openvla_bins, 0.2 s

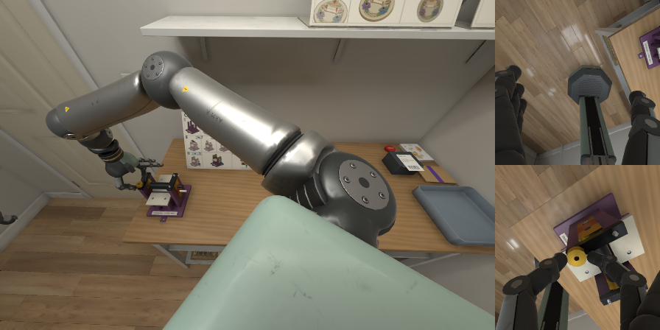R -424 68 639, 1 65 76, 46 -68 57, 24, tips 0 -22 145, 23 103 129, 0 20 147, -23 103 129. L -548 157 301, 0 67 74, 59 -60 54, 126, tips 0 76 145, 23 -74 147, 0 -74 147, -23 -74 147. Base. Head -54 48. Camera 703, 0 -67 -75

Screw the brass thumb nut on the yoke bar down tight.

128 128 128 128 131 131 8 128 137 124 128 124 131 128 116 123 128 124 131 128 128 128 128 128 128 255 128 128 128 128 128 128 128 128 128 128 128 128 128 128 128 128 128
